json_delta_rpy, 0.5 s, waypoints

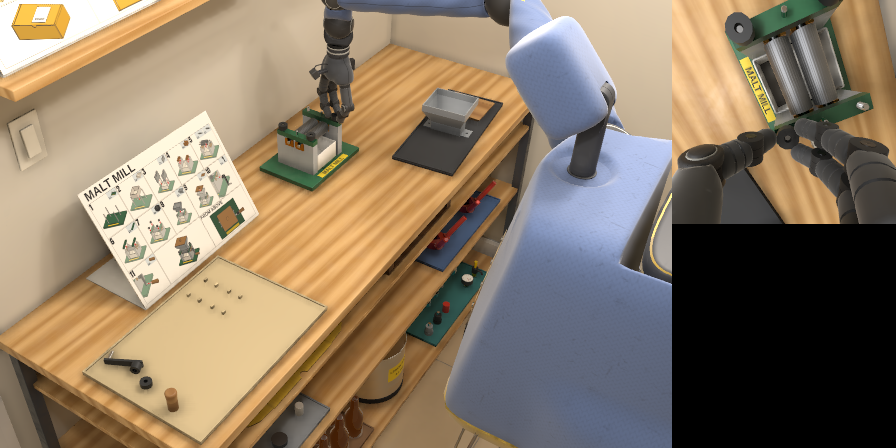R 854 -609 149, 1 1 -100, 88 -47 0, 17, tips 0 -20 176, 15 21 178, -15 19 178. Base. Camera -147 1031 1297, 41 -67 -63, -85 -53 1

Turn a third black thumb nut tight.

{"arm": {"position": {"x": 0.7, "y": -3.3, "z": -0.5}, "rotation": {"roll": -0.5, "pitch": 0.0, "yaw": 55.9}, "grip": 0.17, "thumb": {"thumb_x": 0.0, "thumb_y": -5.0, "thumb_z": 0.0}, "index": {"index_x": 0.0, "index_y": 2.6, "index_z": -0.1}, "middle": {"middle_x": 0.0, "middle_y": 4.6, "middle_z": -0.1}}}
